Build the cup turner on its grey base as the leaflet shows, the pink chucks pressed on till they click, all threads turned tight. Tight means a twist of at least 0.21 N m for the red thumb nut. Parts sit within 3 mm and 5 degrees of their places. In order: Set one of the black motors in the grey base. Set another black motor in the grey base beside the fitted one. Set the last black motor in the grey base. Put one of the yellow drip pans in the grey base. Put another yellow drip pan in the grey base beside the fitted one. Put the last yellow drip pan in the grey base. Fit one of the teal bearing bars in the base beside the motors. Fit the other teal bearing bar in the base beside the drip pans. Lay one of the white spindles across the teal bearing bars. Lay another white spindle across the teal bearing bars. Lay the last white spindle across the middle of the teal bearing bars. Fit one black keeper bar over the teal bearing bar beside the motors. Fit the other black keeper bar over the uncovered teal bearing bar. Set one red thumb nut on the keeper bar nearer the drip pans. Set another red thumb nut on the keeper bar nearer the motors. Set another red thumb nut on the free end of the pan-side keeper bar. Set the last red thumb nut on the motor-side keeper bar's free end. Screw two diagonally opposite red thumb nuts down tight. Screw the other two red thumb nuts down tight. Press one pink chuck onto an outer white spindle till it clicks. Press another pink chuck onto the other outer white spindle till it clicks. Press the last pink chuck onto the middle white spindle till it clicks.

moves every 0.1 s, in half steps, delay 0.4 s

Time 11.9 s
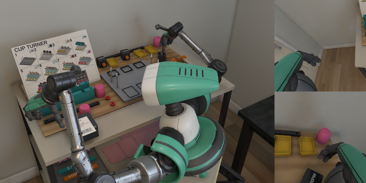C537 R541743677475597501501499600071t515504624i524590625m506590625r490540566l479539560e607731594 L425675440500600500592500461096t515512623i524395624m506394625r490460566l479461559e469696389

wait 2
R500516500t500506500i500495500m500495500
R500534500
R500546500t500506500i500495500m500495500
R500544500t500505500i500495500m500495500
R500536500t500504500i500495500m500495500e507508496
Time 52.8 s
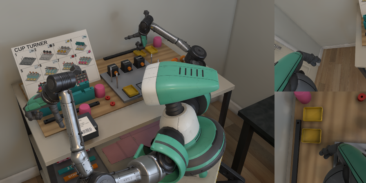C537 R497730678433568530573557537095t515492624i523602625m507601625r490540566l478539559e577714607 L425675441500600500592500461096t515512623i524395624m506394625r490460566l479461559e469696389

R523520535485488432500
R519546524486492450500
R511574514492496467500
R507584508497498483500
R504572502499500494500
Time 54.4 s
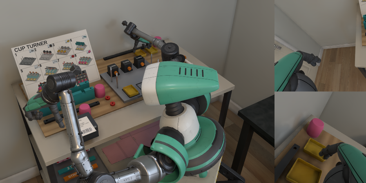C537 R508751692493599516586498551082t516498625i523595625m506596625r490540566l478539559e545711606 L425675441500600500592500461096t515512623i524395624m506394625r490460566l479461559e469696389

Rt500499499i500498499m500497500r500500501
Rt500501500
Rm500498500
Rt500500499m500499500
R500508500t500500499i500499501
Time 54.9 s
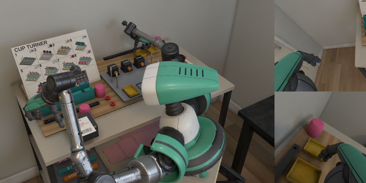C537 R508751692493599516586498551073t515502625i523590625m506591626r490540566l479539559e545711606 L425675441500600500592500461096t515512623i524395624m506394625r490460566l479461559e469696389

R500528500t500505500i500497500m500497499r500500499l500500499
R500542500t500501500i501500500m500500499r499500500l500499500
R500542500i500501500m500501500r500500501
R502530499i500502500r500500501l500500501
hold
R502502499
hold
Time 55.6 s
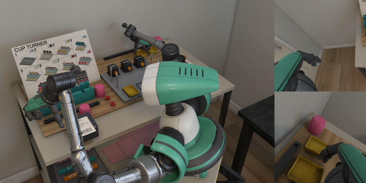C537 R508758692493599516586497551071t515504624i524590625m506590625r490540566l479539559e546713606 L425675441500600500592500461096t515512623i524395624m506394625r490460566l479461559e469696389

R500500500
Rt500503500i500498500m500498500
Rt500506500i500495500m500495500
Rt500506500i500495500m500495500
Rt500505500i500495500m500495500
Rt500505500i500495500m500495500
Rt500505500i500495500m500495500
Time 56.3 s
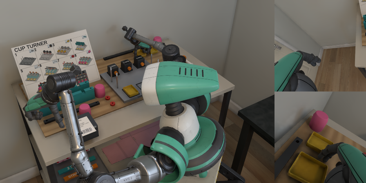C537 R508760692493599516586498551067t515506624i524588625m506588625r490540567l479539560e547714607 L425675441500600500592500461096t515512623i524395624m506394625r490460566l479461559e469696389

Rt500504500i500495500m500495500
Rt500499500i501500500m500499500
Rt500504500i500499500m500499500r500500499l500500499
Rt500510499i500497499m500497499r500500497l500500497
Rt500513499i499494500m500495499l501500497
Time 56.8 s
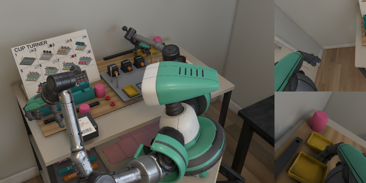C537 R508760692493599516586498551055t515511624i524581625m506581625r490540567l479539560e547714607 L425675441500600500592500461096t515512623i524395624m506394625r490460566l479461559e469696389

Rr500500497
R500498500t501512499i499493500m500493499r500500497l501501497
Rr500500497
Rr500500497l500500498
Rr500500497l500500498
hold
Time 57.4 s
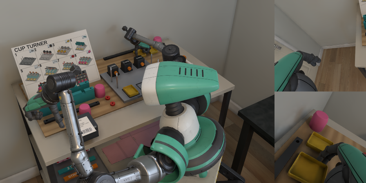C537 R508760692493599516586498551053t515513624i524581626m506581625r490540563l479539557e547714607 L425675441500600500592500461096t515512623i524395624m506394625r490460566l479461559e469696389

Rr500501497l500501498
hold
hold
R500478500501504506500r500501499l500501499
R497456499505514516500
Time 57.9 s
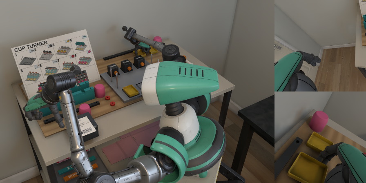C537 R508759692493599516586498551052t515513624i523580626m506581625r490540558l479540553e547714607 L425675441500600500592500461096t515512623i524395624m506394625r490460566l479461559e469696389

R495450499507532535500
R492460495509550553500r499501499
R491468496508562563500
R489468493507566566500
R488466488502570566500
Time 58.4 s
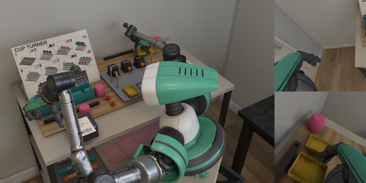C537 R507753692484597520590506542052t515513624i523580626m506580625r490542557l478542551e548712607 L425675441500600500592500461096t515512623i524395624m506394625r490460566l479461559e469696389

R488466484497572565500
R487466478490574562500
R488466472487574559500
R488466465480576556500e537498499
R490466460474576553500
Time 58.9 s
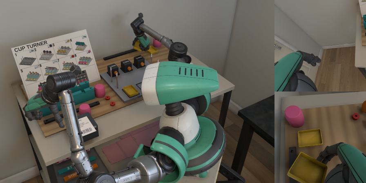C537 R503743690451574546578561485052t515513624i523580626m506580625r490542556l478542551e557711608 L425675441500600500592500461096t515512623i524395624m506394625r490460566l479461559e469696389

R490464452466576548500
R492462444461574544500
R493460434454574539500
R496458428448574534500
R496456419441572526500
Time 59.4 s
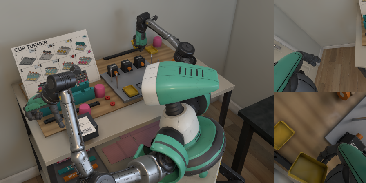C537 R500735682456563563524577441052t515513624i523580626m506580625r490542556l478542551e565711608 L425675441500600500592500461096t515512623i524395624m506394625r490460566l479461559e469696389

R499456409436570517500
R501454401432568508500
R503456393431566497500
R503458389432560487500
R505460387434554479500
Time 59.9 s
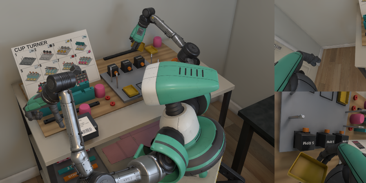C537 R499725660478584550454536419052t515513624i523580626m506580625r490542556l478542551e570712608 L425675441500600500592500461096t515512623i524395624m506394625r490460566l479461559e469696389

R505464387439548472500e502490496
R505476392444542468500
R503516416457530472500
R502560445472520480500
R504590472
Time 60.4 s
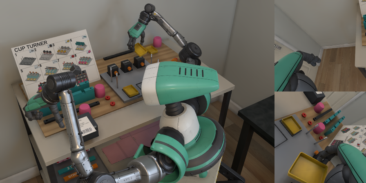C537 R501715631506600502421506440052t515513624i523580626m506580625r490542556l478542551e572711607 L425675441500600500592500461096t515512623i524395624m506394625r490460566l479461559e469697389

R505598485
R510594478
R514586461
R521572445
R525562436
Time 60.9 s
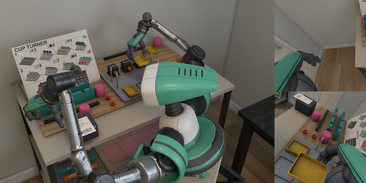C537 R503732619516597484414506449052t515513624i523580626m506580625r490542556l478542551e580718607 L425675441500600500592500461096t515512623i524395624m506394625r490460566l479461559e469697389

R523554442
R518548456
R510532478
hold
Rt500512499i501494499m499494499r500501500
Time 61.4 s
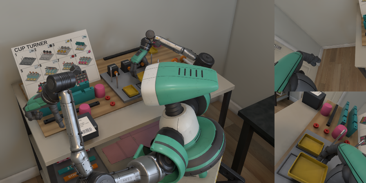C537 R508748607516597484414506449052t515513624i523580626m506580625r490542556l478542551e593727603 L425675441500600500592500461096t515512623i524395624m506394625r490460566l479461559e469697389

hold
hold
R499502498496502498500
R497506499493502497500
R497510499
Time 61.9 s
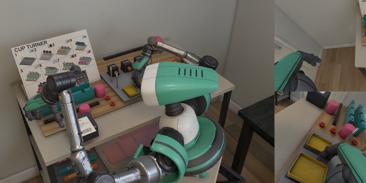C537 R509752604516597484414505449052t515513624i524580625m506580625r490543556l478542551e596728601 L425675441500600500592500461096t515512623i524395624m506394625r490460566l479461559e469697389

R498508501
R494504501
R490502503
R494502501501500506500
R500504500503500512500
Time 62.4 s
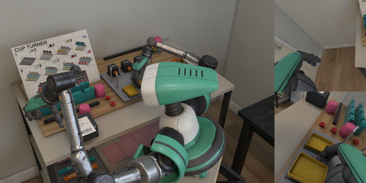C537 R508754604517597481414505449052t515513624i525580625m506580625r490543556l478542551e595728602 L425675441500600500592500461096t515512623i524395624m506394625r490460566l479461559e469697389

R504506500501500513500
R504506500501500509500
R503504498500500504500
hold
R500500500
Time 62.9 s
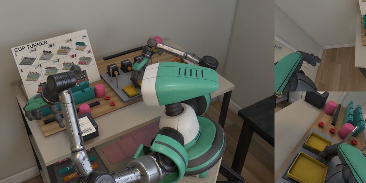C537 R508754604511598482414500449052t516512624i525579625m506580625r490543556l478542551e597729601 L425675441500600500592500460096t515512623i524395624m506394625r490460566l479461559e469697389

hold
hold
Rt500507500i499498500m500498500
Rt499500500i500500501m500499500
Rt500499500i500501500m500501500
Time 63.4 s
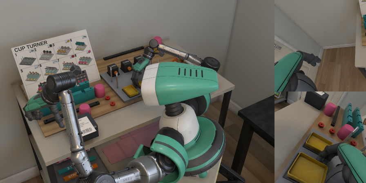C537 R508755604509598482414499449052t515512624i525579625m506580625r490543556l478542551e598730600 L425675441500600500592500461096t515512623i524395624m506394625r490460566l479461559e469697389

Rt500498500i500501500m500502500
Rt500498500i500502500m500502500
Rt500498500i500503500m500503500
Rt500493500i500509500m500508500r500498503l501498502
Rt500494500m500508500r500497504l501498503
Ri499505500r500498506l500498505
Rl500499504
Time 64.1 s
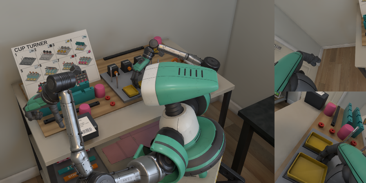C537 R508755604509598482414499449059t515509625i525583626m506583625r490543556l478542551e598730600 L425675441500600500592500461096t515512623i524395624m506394625r490460566l479461559e469697389

hold
Rr500500502l501500502
R502486499r500500502
R501468497r500500502l501500502
R506454483r500500502
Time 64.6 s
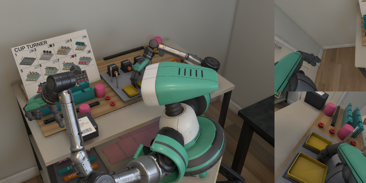C537 R508755604509598482414499449072t515503625i524590626m506590625r490540563l478539557e598730600 L425675441500600500592500461096t515512623i524395624m506394625r490460566l479461559e469697389

R515454456
R521460441l500500501
R518472445
R512484462
R506492483
hold
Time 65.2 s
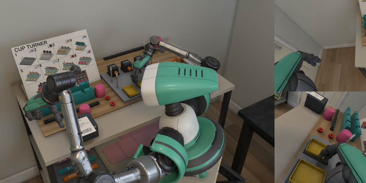C537 R510747598509598482414499449072t515503625i524590626m506590625r490540566l479539559e600730599 L425675441500600500592500461096t515512623i524395624m506394625r490460566l479461559e469697389

hold
hold
B500499499
B498493489
B494481473
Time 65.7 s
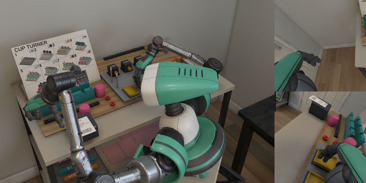C537 R512743592509598482414499449072t515503625i524590626m506590625r490540566l479539560e601730598 L425675441500600500592500461096t515512623i524395624m506394625r490460566l479461559e469697389

B490468454
B488459444
B487458441
B489464449
B493476465
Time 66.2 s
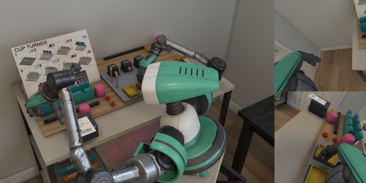C537 R523743599509598482411500455072t515503625i524590626m506590625r490540566l479539560e613730601 L426676454500600501589500455096t515512623i524395624m506394625r490460566l479461559e468697401

B497489483
B499490485
B499480471
B497465453
B496457442
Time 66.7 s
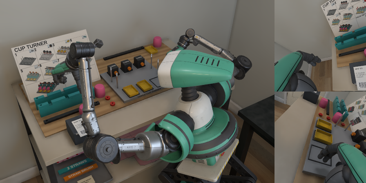C537 R554744618505598480405498469072t515503625i524590626m506590625r490540566l479539560e642730604 L437674489499600500581500442096t515512623i524395624m506394625r490460566l479461559e468697428

B496456441
B497464451
B498477469
hold
R493496492
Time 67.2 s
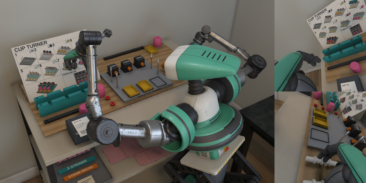C537 R589744634501598479401498486072t515503625i524590626m506590625r490540566l479539560e669730605 L451674527499600500570500429096t515512623i524395624m506394625r490460566l479461559e471697458

hold
hold
hold
hold
hold
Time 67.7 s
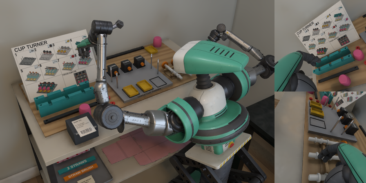C537 R594743635501598480401499489072t515503625i524590626m506590625r490540566l479539560e679730604 L453675533500600500568500426096t515512623i524395624m506394625r490460566l479461559e473697468

hold
hold
hold
R502468499t500498500i500503500m500502500
R500436500503498501500t500492500i500508500m500508500
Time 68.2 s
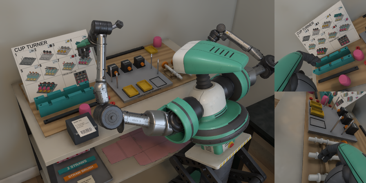C537 R595744636501598479401499489072t515503625i524590626m506590625r490540566l479539560e679730605 L454675533500600500567500426096t515512623i524395624m506394625r490460566l479461559e473697469

R491416505514488503500t500489500i500510500m500512500
R484420512525476506500i500508500
R471450522546458510500
R465484531562444514500
R460506534571436513500
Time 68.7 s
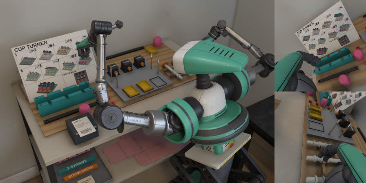C537 R595734636501598483401498486088t515495625i524598626m506598626r490540566l479539560e677728608 L454675533500600500567500426096t515512623i524395624m506394625r490460566l479461559e473697469

R461512535571432509500
R459514536570430504500
R461514540568430501500
R461514540568428497500
R461514540568426492500
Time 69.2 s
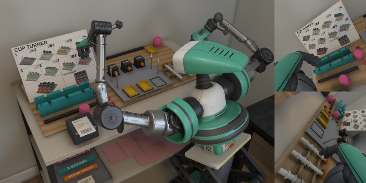C537 R585728645488595530418508443096t515491624i524602626m506603625r490540566l479539560e672723614 L454675533500600500567500426096t515512623i524395624m506394625r490460566l479461559e473697469

R462512541567426490500
R463512543563426488500
R464512545563426485500
R462514546562424484500
R462512546561424482500
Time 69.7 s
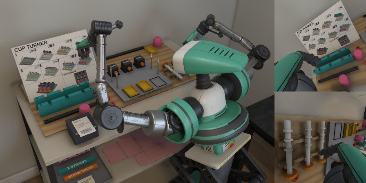C537 R574731657460567562465552422096t515491624i524602626m506603625r490540566l479539560e667721618 L454675533500600500567500426096t515512623i524395624m506394625r490460566l479461559e473697469

R463512548559424478500e477490516
R462510549558424477500e475488517
R462508549557424475500e474484518 Le502498499
R462508549555424472500
R459506552556424469500
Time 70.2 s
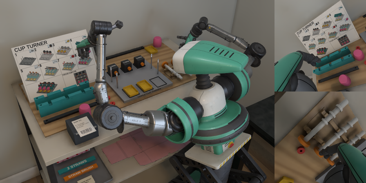C537 R564734668427543553519587455096t515491624i524602626m506603625r490540566l479539560e662720622 L454675533500600500567500426096t515512623i524395624m506394625r490460566l479461559e473697468

R456504552554422465500
R457504549553422464500
R458502546549424461500
R456504547548426460500
R453502547547426458500e434474523
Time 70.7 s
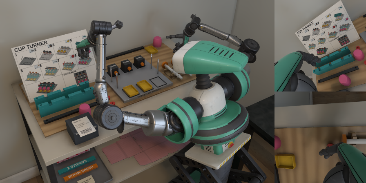C537 R553736680413547519550583523096t515491624i524602626m506603625r490540566l479539560e654716627 L454675533500600500567500426096t515512623i524395624m506394625r490460566l479461559e473696468

R451502546545424454500
R450500544544426453500
R450504541543426451500
R450504541542426449500
R449504540541428448500
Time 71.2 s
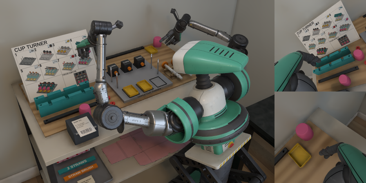C537 R542738691434574490537544582096t515491624i524602626m506603625r490540566l479539560e638711633 L454675533500600500567500426096t515512623i524395624m506394625r490460566l479461559e473696468

R448506538539428444500
R450508537538430442500
R452516533534434447500
R458530527530444452500
R475550517519464470500
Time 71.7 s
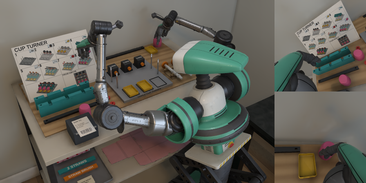C537 R532740701482598491486506599096t515491624i524602626m506603625r490540566l479539560e615707635 L454675533500600500567500426096t515512623i524395624m506394625r490460566l479461559e473696468

R489558509509484488500
R501544502
hold
hold
R500498500
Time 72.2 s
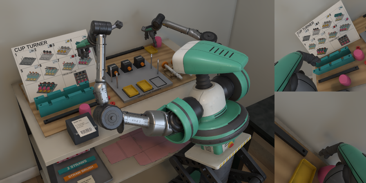C537 R525750708515598510449499586096t515491624i524602626m506603625r490540566l479539560e600710633 L454675533500600500567500426096t515512623i524395624m506394625r490460566l479461559e473696468

hold
hold
R500520500t500506500i500497500m500495500
R500538500502500499500
R502546499t500505500i500497500m500495500
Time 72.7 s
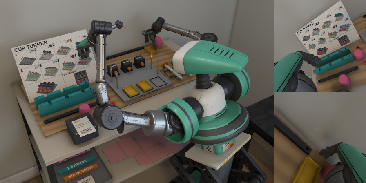C537 R525751708515598511449498586096t515491624i524602626m506603625r490540566l479539560e601711633 L454675533500600500567500426096t515512623i524395624m506394625r490460566l479461559e473696468

R500534500t500505500i500497500m500495500
R500518500t499506500i500496500m500495500
Rm500495500
Rt500502500i500497499m501500500
R502500499t500500501i500497500
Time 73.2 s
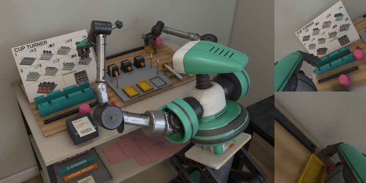C537 R525760708515598511449498586081t515500624i524596626m506595625r490540566l479539560e602714634 L454675533500600500567500426096t515512623i524395624m506394625r490460566l479461559e473696468

Rt500502500i500501500
Rt500507500i500499500m500497500l500500499
Rt500512500i500496501m499495500r500500497l500500498
Rt500513501i500494501m499493500l501500497
Rr500500497l501501497
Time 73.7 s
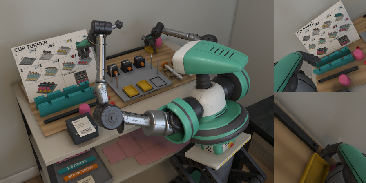C537 R525760708515598511449498586078t515501625i524594625m507595625r490540566l479539560e602714634 L454675533500600500567500426096t515512623i524395624m506394625r490460566l479461559e473696468

R500482500t501512500i499493500m500492499r500500497
R500454500m500493500r500500497l501501498
R499424498r500500497l500500498
R499408498
R500400493t500513500i500495501r500501497l500500498
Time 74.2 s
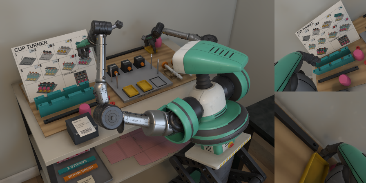C537 R525758708515598511449498586075t515503625i523593625m506594625r490540562l479540556e602714634 L454675533500600500567500426096t515512623i524395624m506394625r490460566l479461559e473696468

R501400486
R496412458t500512500i500494501r500501498l500501498
R490434422499500503500e536460495
R489458392e556464499
R490474378499500503500r500501499l500501499
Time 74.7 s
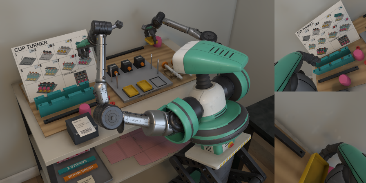C537 R525737707515598511449498586075t515503624i523594625m506594625r490541558l479540553e599705631 L454675533500600500567500426096t515512623i524395624m506394625r490460566l479461559e473696468

R488486372499500503500
R484484372
R486484371499502503500t499512500r499501499
R486484371499502503500
R487486373498500504500
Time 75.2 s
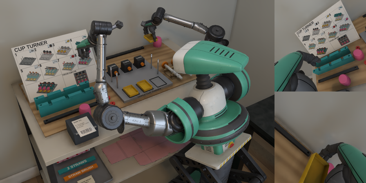C537 R522727681513598512449496586075t515503624i524594626m506594625r490542556l478541551e609697631 L454675533500600500567500426096t515512623i524395624m506394625r490460566l479461559e473697468

R487486373498500504500
R486486371
R485486369499500503500e476468479
R485494374499500503500
R486506380499500503500
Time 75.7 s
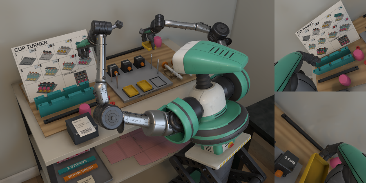C537 R518723650509599512450494586075t514503624i524594626m506594625r490543556l478542551e611693629 L454675533500600500567500426096t515512623i524395624m506394625r490460566l479461559e473696468

R490534406
R498566445498500501500
R512588474
R530588484
R548576478t501512500
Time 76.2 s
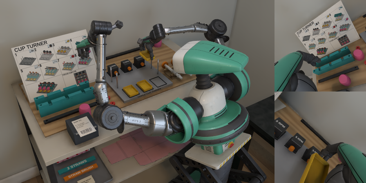C537 R515723620507599513450492586075t514503624i524594626m506594625r490543556l478542551e604687624 L454675533500600500567500426096t515512623i524395624m506394625r490460566l479461559e473696468

R562564475e537516515
R561556473e534510510
R549552477
R533542485
R515522493
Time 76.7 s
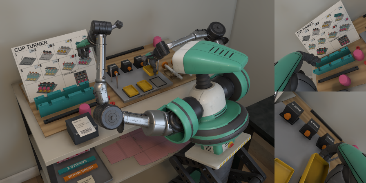C537 R523744614506599512450493586075t514503624i524594626m506594625r490543556l478542551e608693629 L454675533500600500567500426096t515512623i524395624m506394625r490460566l479461559e473696468

hold
hold
R500502500504500495500
R500508500508502493500
R500510500
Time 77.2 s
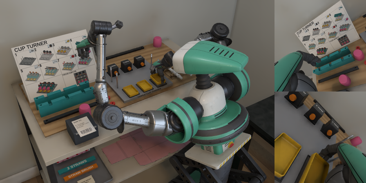C537 R530752611507599512450493586075t514503624i524594626m506594625r490543556l478542551e612695630 L454675533500600500567500426096t515512623i524395624m506394625r490460566l479461559e473697468

R502508499501500497500
R506504499
R511502496
R508504498500500493500
R499506498499500487500
